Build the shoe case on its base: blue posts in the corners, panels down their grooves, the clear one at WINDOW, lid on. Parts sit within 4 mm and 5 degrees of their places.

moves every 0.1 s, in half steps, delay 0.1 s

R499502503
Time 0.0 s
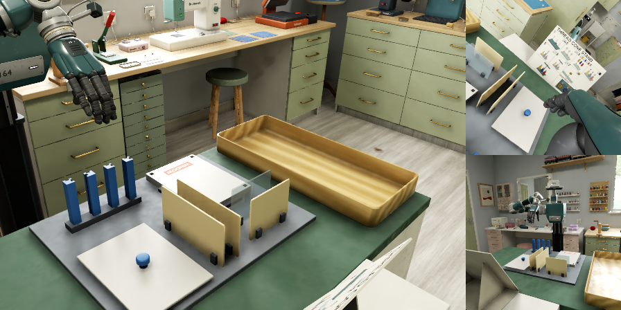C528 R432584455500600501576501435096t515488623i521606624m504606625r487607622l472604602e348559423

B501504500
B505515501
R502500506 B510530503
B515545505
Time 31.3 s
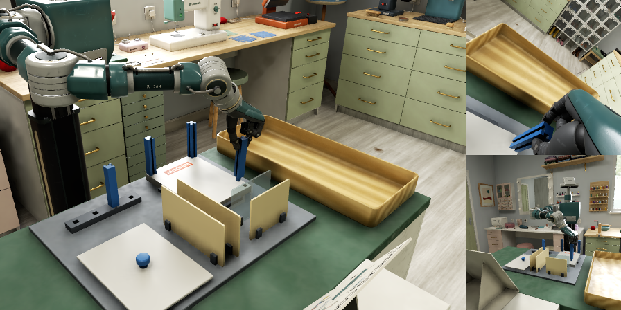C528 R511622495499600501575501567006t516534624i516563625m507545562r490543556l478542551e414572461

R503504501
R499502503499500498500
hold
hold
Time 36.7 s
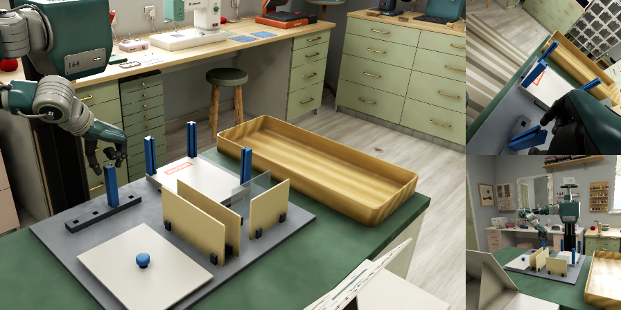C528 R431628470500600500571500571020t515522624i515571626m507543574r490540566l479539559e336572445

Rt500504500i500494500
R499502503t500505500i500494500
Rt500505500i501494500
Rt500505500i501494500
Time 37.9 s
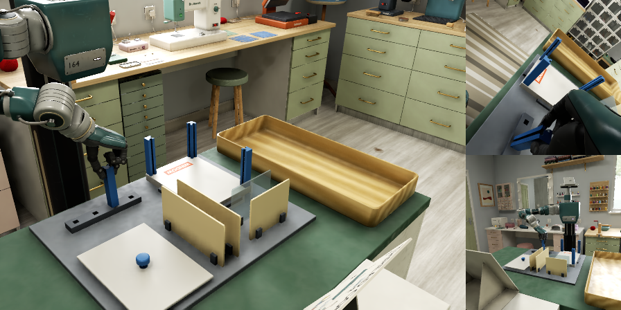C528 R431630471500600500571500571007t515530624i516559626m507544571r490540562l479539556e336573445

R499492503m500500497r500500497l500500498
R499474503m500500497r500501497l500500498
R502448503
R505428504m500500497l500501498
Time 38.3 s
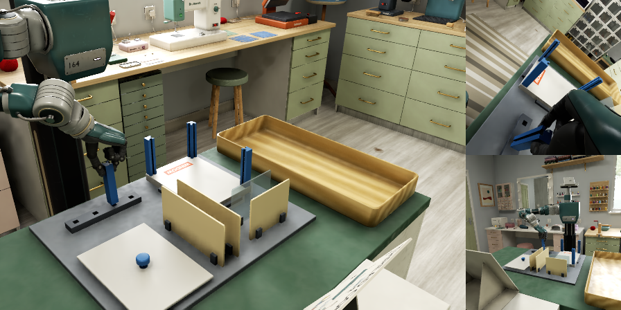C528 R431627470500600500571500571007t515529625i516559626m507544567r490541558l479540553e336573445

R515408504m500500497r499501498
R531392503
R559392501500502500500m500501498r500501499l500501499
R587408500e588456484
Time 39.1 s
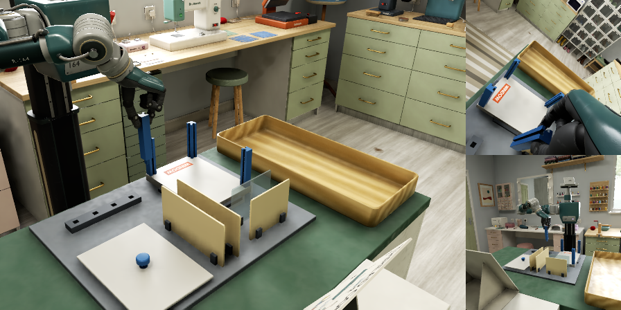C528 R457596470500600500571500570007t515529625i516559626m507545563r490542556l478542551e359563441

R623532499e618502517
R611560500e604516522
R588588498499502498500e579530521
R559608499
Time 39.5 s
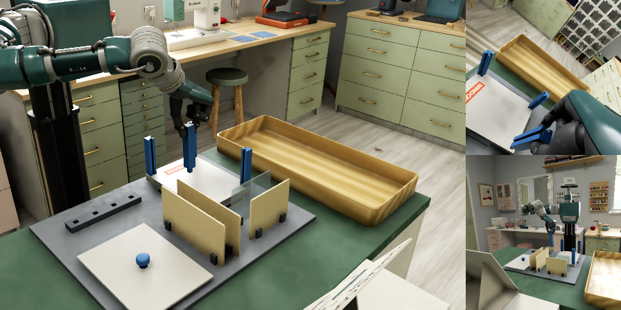C528 R482603470499600501572500570007t515529625i516559626m507545563r490542556l478542551e383564444

R531606499
R510584500
R501550502
R499524503
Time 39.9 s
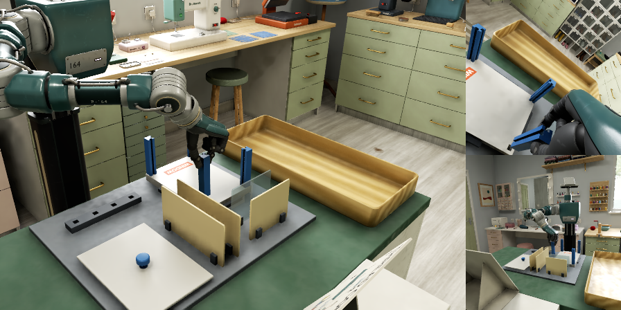C528 R488622469499600501572500569007t515529625i516559626m507545563r490542556l478542551e391573447

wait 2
R499500503
hold
R501502504497500502500
R501504504492502503500
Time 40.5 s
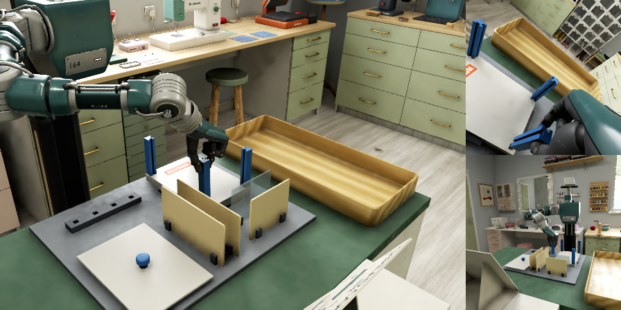C528 R488623469500600501572500569007t515529625i516559626m507545563r490542556l478542551e391575447

R501508504
R501512504
R498514504
R499512503
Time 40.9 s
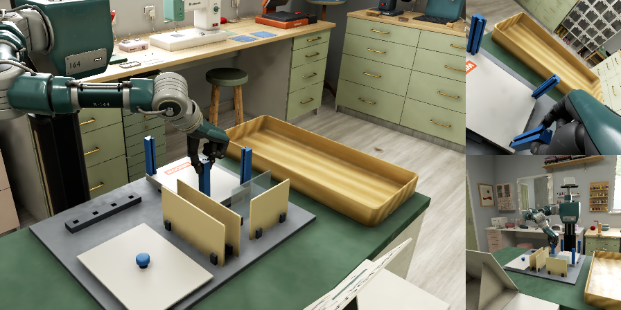C528 R488625470499600497573503568007t515529625i516559626m507545563r490542556l478542551e391574447

R499512503e503494501
R501512504t502515496i502487496r499501500
R501512504
R499512503
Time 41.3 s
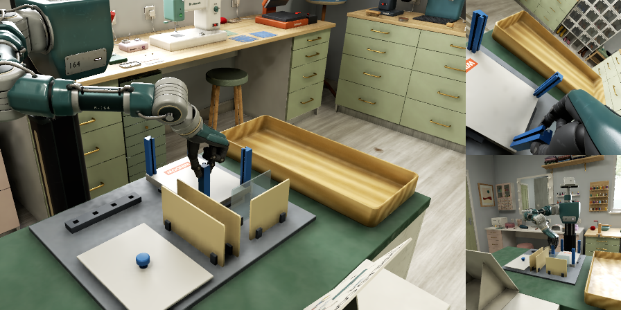C528 R488627470499600498573503568007t515529625i516559626m507545563r490542556l478542551e391574447

R498512501
R498510501
R499508503
hold
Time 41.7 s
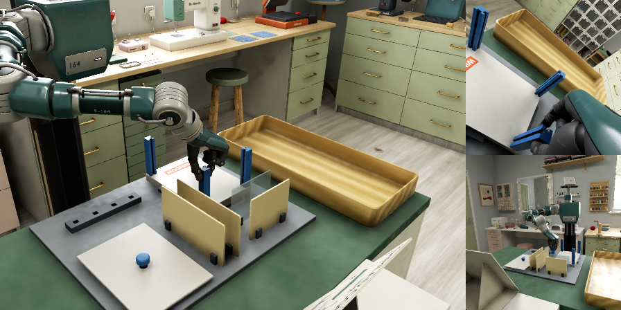C528 R488629470499600498573503568007t515530624i516559626m507545563r490543556l478542551e391575447

hold
R499504503t501507498i501493498
R499502503t501500500i500499500
Rt500499500i500501500
Rt500499500i500502500
Rt500499500i500502500
R499498503t500498500i500503500
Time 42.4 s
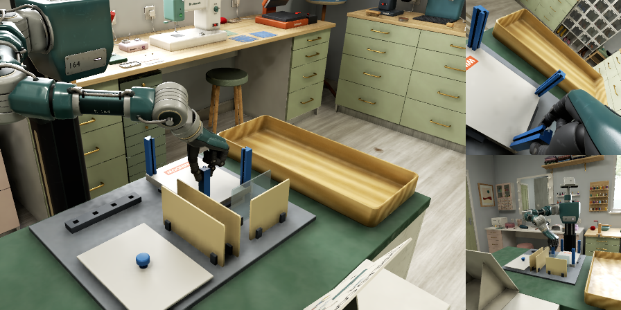C528 R488629470499600498573503568010t515528625i515561626m507545563r490543556l478542551e391576447

R499476503t500493499i499510499m500499504r500499502l500499503
R499454503t500488500i499514499r500498506
R499440503500500500500t500484500i500516499m499499508r500499505l501498506
R499446506t500483500i500516500
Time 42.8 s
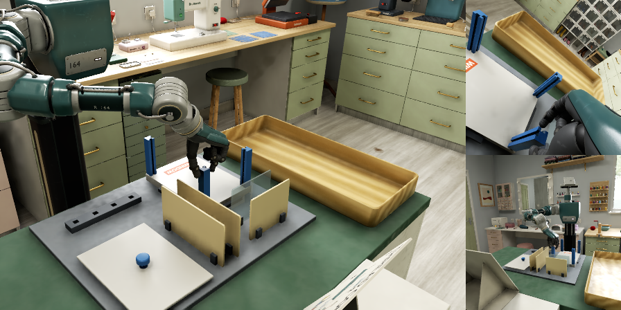C528 R488625469499600498573503568021t515521624i515571625m507544566r490541559l478541553e391574447

R501466504t500486500i500514500m500500506r500500502l500500503
R499488503t500493500r500500502l500500502
Rt500498500m500500502r500500502
Rt500501500r500500502
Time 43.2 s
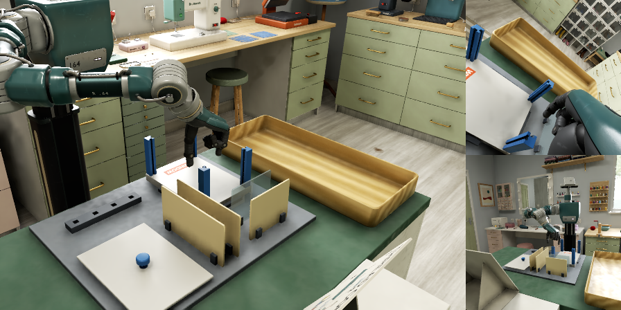C528 R488617470498600498573503568048t515503625i515589625m506543573r490541563l478540558e391571447

Rl501500501
Rt500500499i501501500m500500501
Rt500496500i502505501m499501512
Rt500490500i505510500m499515535
Rt500486500i506510500m499537546r500499501
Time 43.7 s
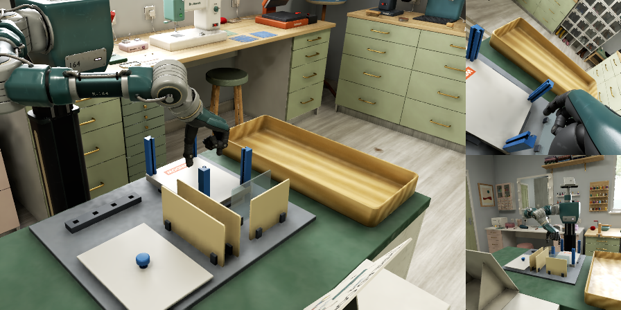C528 R488617470498600498573503568052t515502624i516594626m505543583r490541565l479539559e391571447

Rt500488498i507510498m501557535
Rm501546515
Ri502503499m501527502
Rt500499500
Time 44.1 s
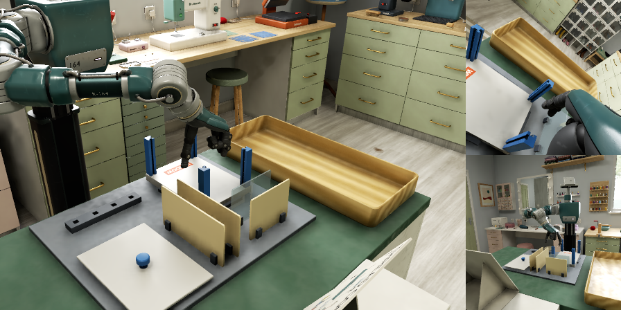C528 R488618469498600498573503568096t515488623i524602626m506600626r490540566l479539559e391571447

hold
Rt500505501i500499500m500500499
R498502489t500513502i500493501m500493500
R493502468500498500500t500513501i500488500m500488500
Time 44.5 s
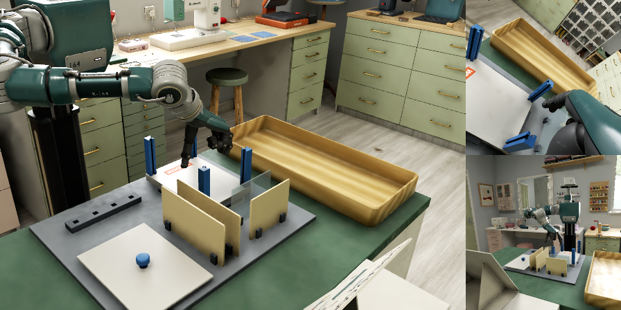C528 R488618469498600498573503568096t515491624i524602626m506605625r490540566l479539559e391571447

R485502435502496499500t500513500i500493499m500487500e491498497
R479502408t500511500i500496498m500488500
R475506391502496499500t500512500i500494499m500488500
R476514393502496499500t500514500i500489500m500488500
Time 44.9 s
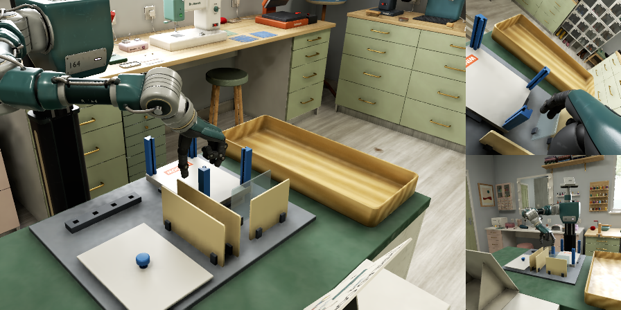C528 R485618455499600499572502570068t515507624i523591625m506589625r490540566l479539559e390571446

R482524420502496499500t500512500i500488500m500488500
R490532456t500510500i500488500m500488500
R494528485t500507500i500488500m500490500
Rt500502500i500495500m500495500
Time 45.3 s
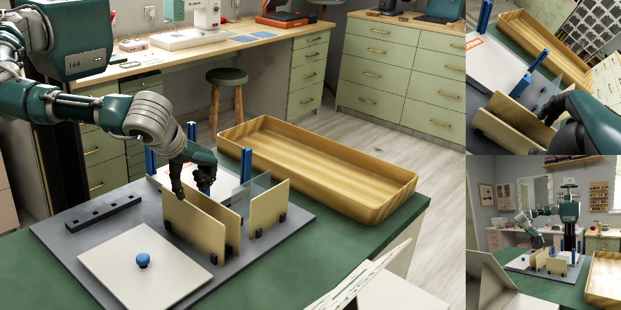C528 R482623440500600500570500571038t515522625i523576625m506573625r490540566l479539559e390575447

R499502503t500502500i500495500m500497500
Rt500503499i500498499m500498499
Rt500499500i500499500m500499500
R499504503t500504500i500496500m500496500
R498518504
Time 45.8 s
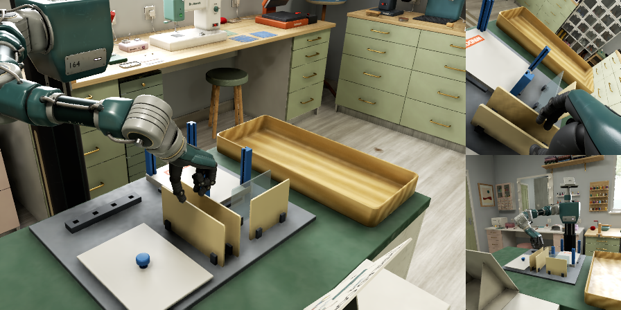C528 R482623440500600500570500571030t515525624i523570625m506568625r490540566l479539559e391575447

R499532506t500505500i500495500m500495500
R499542506t500504500i500495500m500495500e507510503
R499540503t500504500i500495500m500495500
R499538503t500504500i500495500m500495500
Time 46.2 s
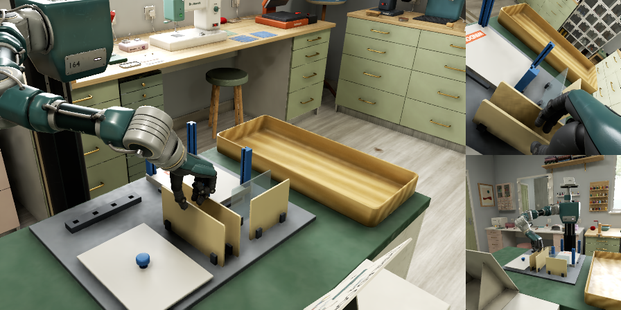C528 R482630440500600500570500571018t515530624i524563625m506562625r490540566l479539559e391578447

R498530504t500504500i500495500m500495500
Rt500504500i500495500m500495500
R499504503t500504500i500495500m500495500
Rt500504500i500495500m500495500
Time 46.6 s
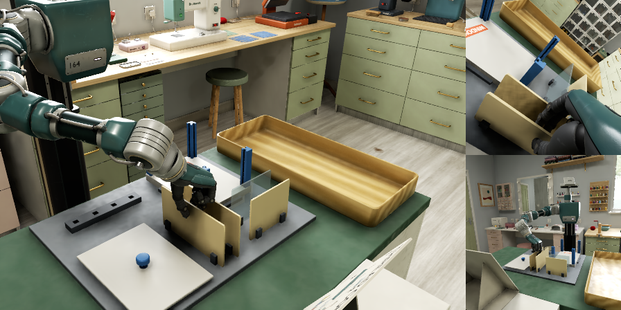C528 R482634440500600500570500571007t515535624i524557625m506556625r490540566l479539559e391580448

Rt500505500i500495500m500495500
Rt500501499i500499499m500499499
Rt500507497i499498498m500497497r500500499l500500499
Rt501513495i499495498m500495497r500500497l500500497
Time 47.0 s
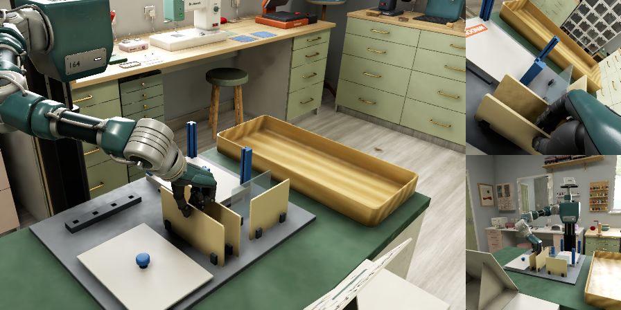C528 R482634440500600500570500571002t515536625i524553625m506553626r490540566l479539559e391580448

Rt502516495i499494498m500493497
Rt501514495r500500497l501501497
Rt501514495i498493497m499492496r500500497
Rl501501498
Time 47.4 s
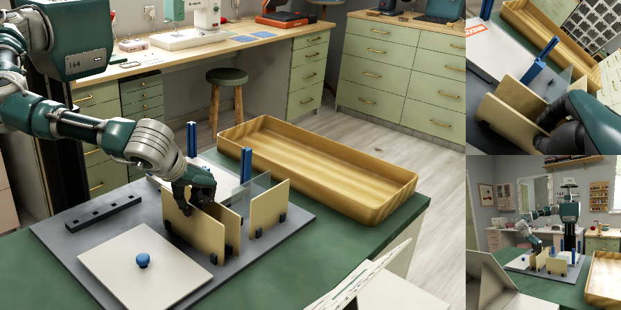C528 R482634440500600500570500571000t515539624i524553625m507553625r490540562l479540556e391580448

Rr500500497l500500498
hold
R499486503i499494498r500501497l500500498
R499468503
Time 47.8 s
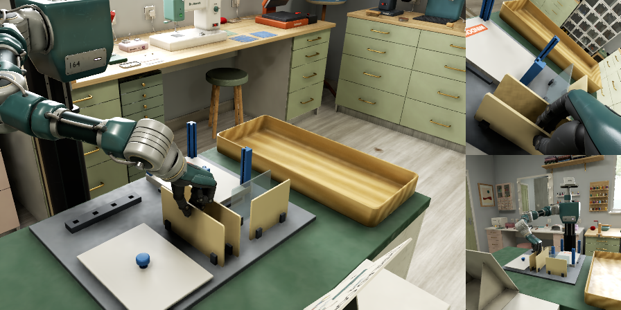C528 R482634440500600500570500571000t515539624i523553625m506553625r490540559l479540554e391580448

R499448503
R498438504r500501498l500501499
R498418508e499456496
R497396517e498444494
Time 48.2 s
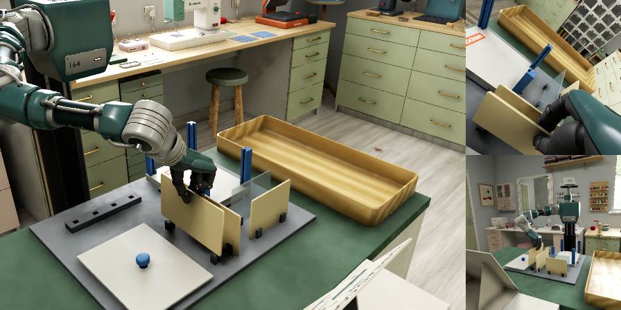C528 R482624440500600500570500571000t515539624i524553625m506553625r490541557l478541552e390576447

R492384534r500502499l500501499e487442492
R485386556502500499500e477444491
R478406582503498498500
R471432604
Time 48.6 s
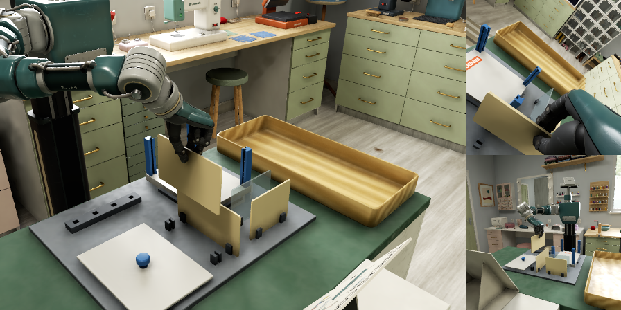C528 R480602448501600500570499572000t515539624i524553625m506553625r490543556l478542551e387566445

R466468622503498498500
R465486627e461488492
R465502627504498499500
R467508623504498499500
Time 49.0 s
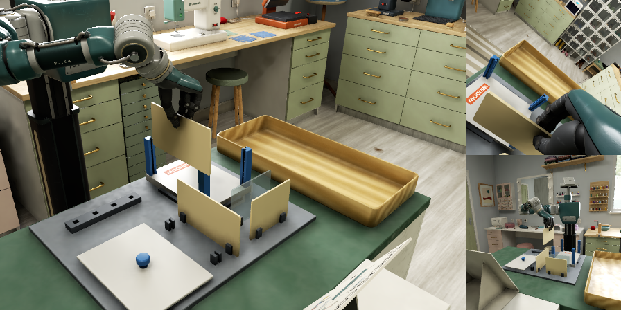C528 R473595471502600502569498572000t515539624i524553625m506553625r490543555l478542551e378563443

R474518597
R483526564
R491524530502500499500
R497512514
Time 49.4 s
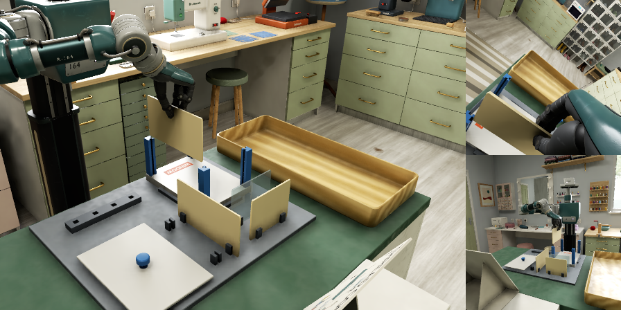C528 R468599488502600503568496573000t515539624i524553625m506553625r490543555l478542551e375563443

hold
hold
R499500503
R499504503
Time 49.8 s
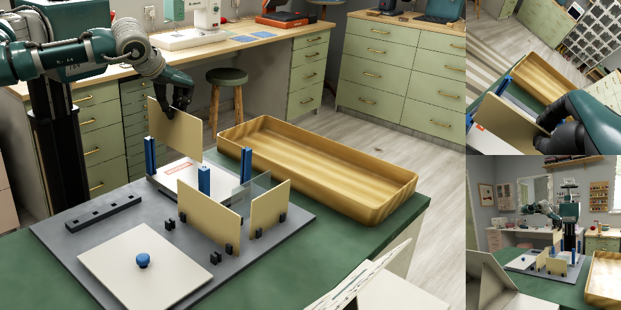C528 R468600488502600504568496573000t515539624i524553625m506553625r490543555l478542551e375564442

R499510503503500501500
R499512503504500499500
R499512503
R499512503
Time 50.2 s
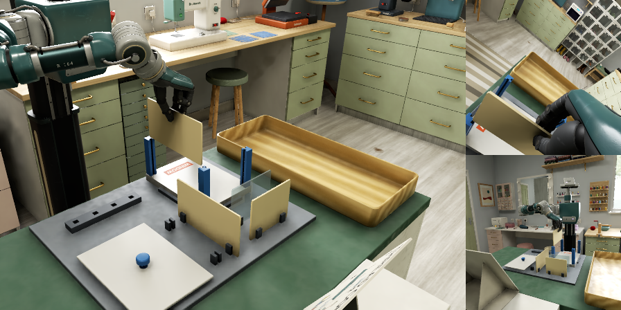C528 R468601488502600506568494573000t515539624i524553625m506553625r490543555l478542551e375565442

R499514503
R499512503e500498500
R499512503e497494499
hold
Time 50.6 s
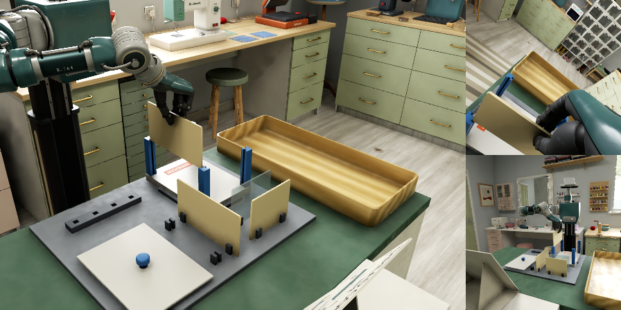C528 R468603488503600506568494573000t515539624i524553625m506553625r490543555l478542551e374566442

R499506503
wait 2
Rt502514495
R501506504
R501524504
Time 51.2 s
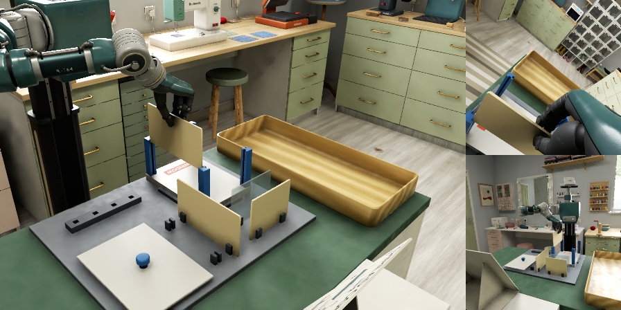C528 R468604488503600506568494573000t515539624i524553625m506553625r490543555l478542551e374566442

R501544504
R499558503
R499564503
R499570503
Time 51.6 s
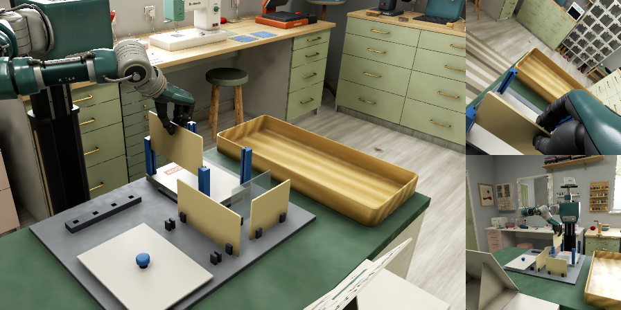C528 R468611488502600506568494573000t516539624i524553625m506553625r490543555l478542551e374569442

R499570503e501522502
R499562503497498499500
R501550504
R499536506
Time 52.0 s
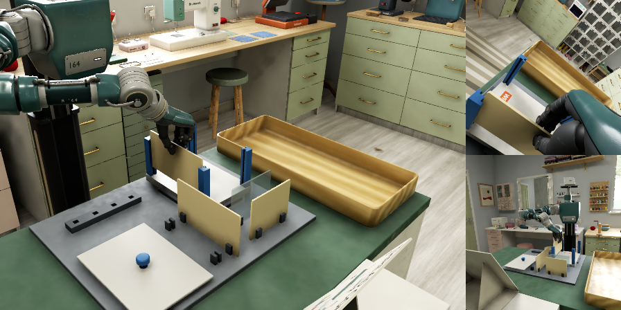C528 R468625488502600506568494573000t516539624i524553625m506553625r490543555l478542551e374575443

R499522503
hold
R499504503
hold
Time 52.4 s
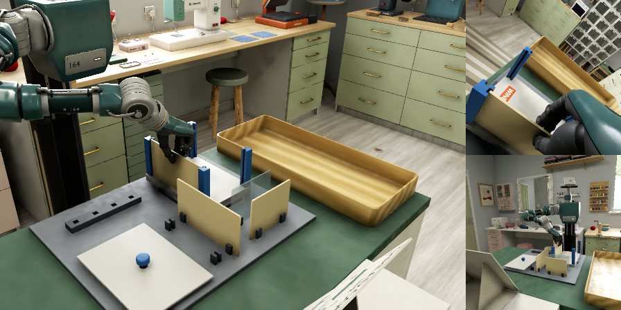C528 R468630488503600505568494573000t516539624i524553625m506553625r490543555l478542551e374577443

hold
R499500503t501509497i499496498m500495497
Rt500502499i500499499m500499499
Rt500499500i500501500m500501500
Rt500499500i500501500m500501500
Rt500498500i500502500m500502500
R499498503t500498500i500503500m500503500
R499480503t500493500i500508500m500508500r500499502l500499501
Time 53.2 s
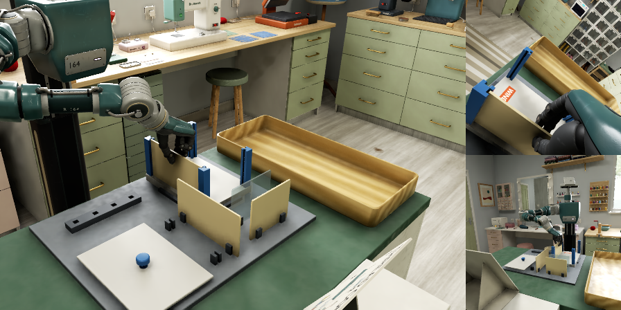C528 R468629488503600505568494573004t516536624i524555625m507555625r490543555l478542551e374577443

R502460499t500488500i500513500m500513500r500496504l501497503
R510446483t500491500r500499505l501498506
R522446461498502501500r500499503l500500504
R540464430r500501504l500500503e527480504
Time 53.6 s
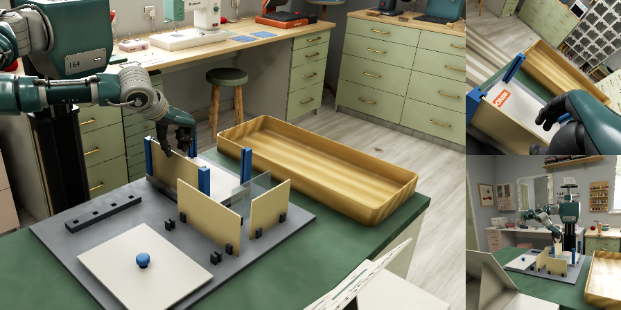C528 R469621486503600505568494573027t515526624i524568625m507568625r490541560l478540555e375575443

R553484404497502502500r500500504e539486508
R560500389495502503500l500500502e554492512
R561504386495502503500l500500502e564496517
R557506392495502503500r500500502
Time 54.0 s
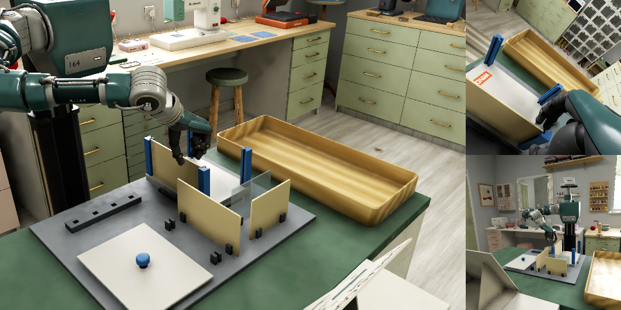C528 R480618467501600503569497572029t515525624i524569625m507569625r490541564l478540558e382572444

R552510402494502502500r500499501
R536526432r500499501
R519534463l501499501
R505526489498502501500
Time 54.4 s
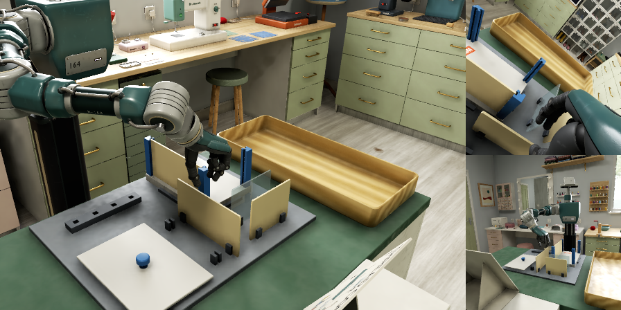C528 R490621449500600501570499572029t515525624i524569625m507569625r490540566l478540559e395573449

R500512500
R499502503
hold
hold
R499524503499500498500t500504500i500496500m500495500
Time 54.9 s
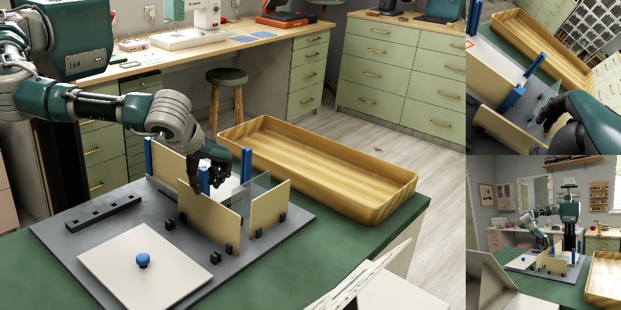C528 R490624448500600501570500571029t515525624i524569625m507569625r490540566l479539560e397575450

R499546503
R499560503497498499500t500504500i500496500m500495500
R499550503t499503500i500496500m500495500
R499530506t499503500i500496500m500495500e507502503
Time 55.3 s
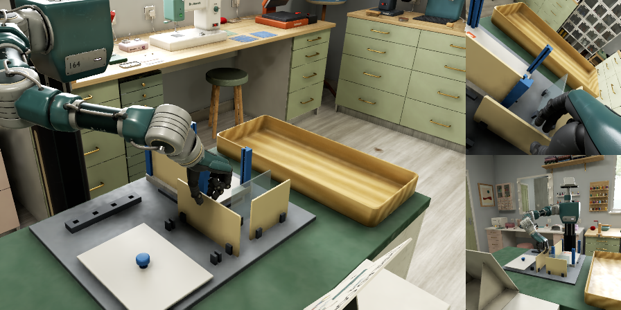C528 R490632448500600500570500572020t516529624i524565625m507563625r490540566l479539560e397579450

Rt500503500i500496500m500495500e503494501
R499500503t500504500i500496500m500495500
Rt500504500i500495500m500495500
Rt500504500i499495500m500495500
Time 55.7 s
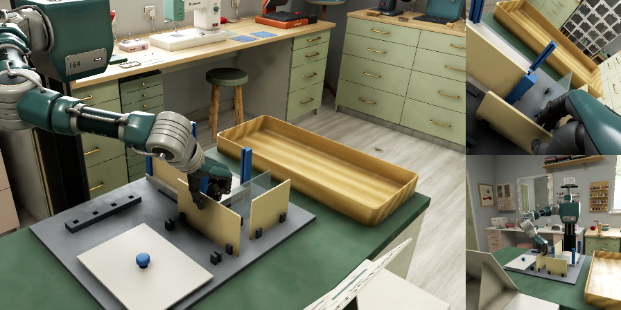C528 R490634448500600499570500572010t515533624i524559625m507557625r490540566l479539560e397580450

Rt500504500i499495500m500495500
Rt500504500i500495500
Rt500499500i500495500m500499500
Rt500504499i500499499m499497498
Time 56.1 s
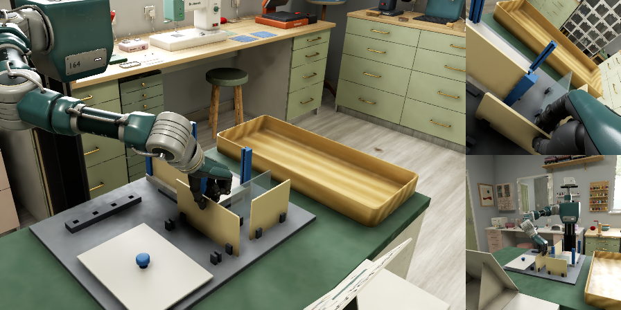C528 R490634448500600499570500572002t515536625i524553626m507553626r490540566l479539560e397580451

Rt501510497i499498498m499494497r500500498l500501498
Rt502517494i498496497m499492496r500500497l501500497
Rl501500497
Ri499494498m499491496r500500497l501500497
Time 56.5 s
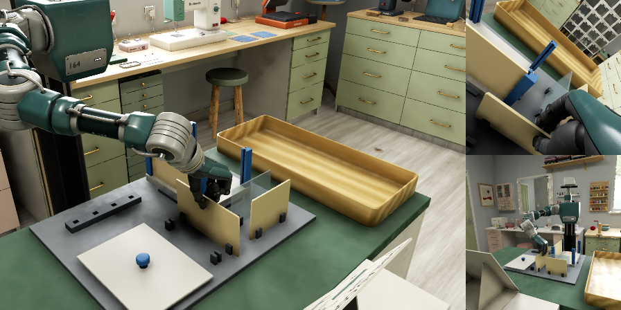C528 R490634448500600499570500572000t515538624i523553624m506552625r490540564l479539557e397580451

Rt501514495r500500497
Rl500500498
R499490503r500500497l500500498
R499472503
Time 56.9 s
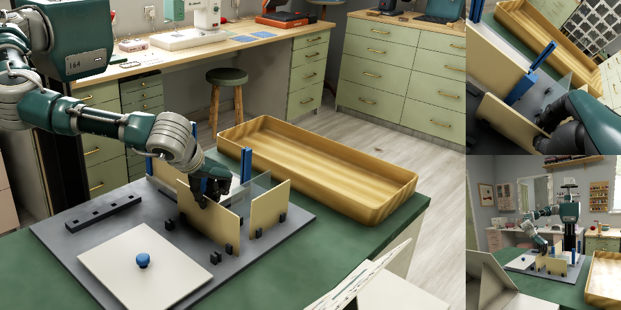C528 R490634448500600499570500572000t515538624i524552625m506552626r491540561l479539554e397580450

R499454503r499501497l500501498
R499444503
R499428506500502500500
R501406509r500501499l500501499e501450497
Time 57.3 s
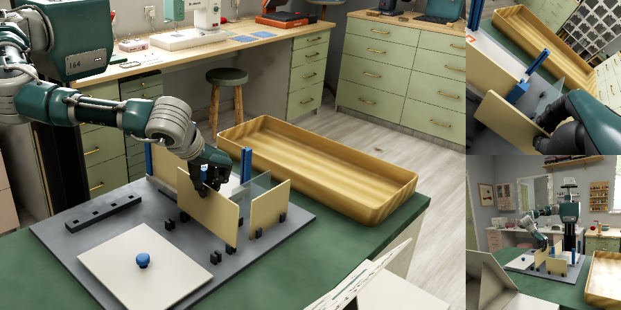C528 R490625448500600499570500572000t515538624i524553625m506551626r490541558l479540552e397577450

R502388518e503440498
R501380531500498500500e508434502
R504390553502498499500r500501499l500501499
R506408580502498499500
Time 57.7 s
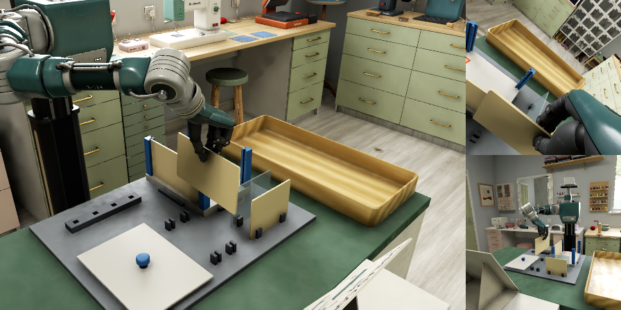C528 R490603452501600499570500572000t515538624i524553625m506551626r490541557l478541551e396566449

R507440604502498499500
R508470620502496499500e508480504
R510494629e514486507
R509500631503496498500e516486509
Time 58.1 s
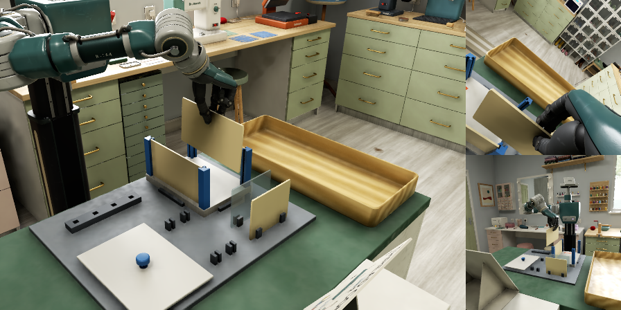C528 R491593472501600501568499573000t515538624i524553625m506551626r490542556l478542551e396560449

R509502631
R509500631503498498500
R510506629504496499500
R510516621e540492524
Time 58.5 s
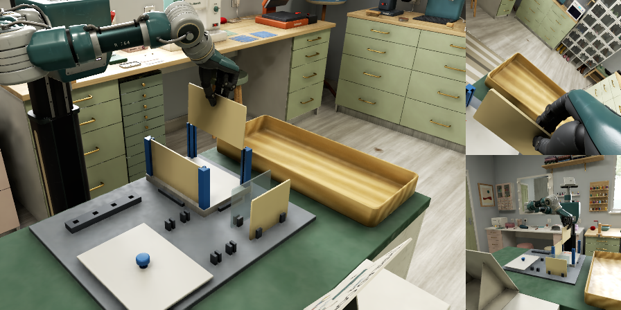C528 R493593498502600502567497574000t515538624i524553625m506551626r490542556l478542551e400558452

R507528596502498499500e530494519
R501536559
R500532524502500499500
R500518507
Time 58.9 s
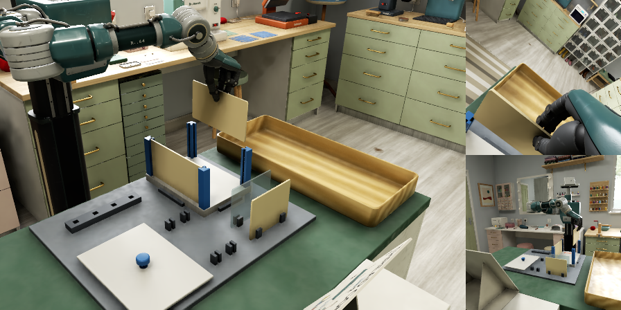C528 R494598514502600503566496575000t515538624i524553625m506551626r490542556l478542551e406558455

hold
hold
hold
R498504504499498498500
